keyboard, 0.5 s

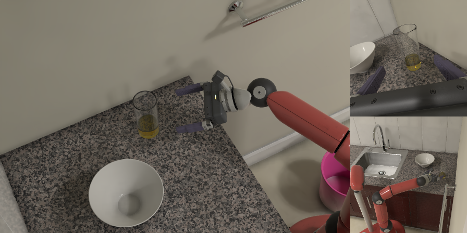R -29 1312 866, -94 33 -1, -1 0 100, 110. Camera 1417, -3 84 54, 100 3 0

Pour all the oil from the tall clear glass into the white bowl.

> a69 f25 w4
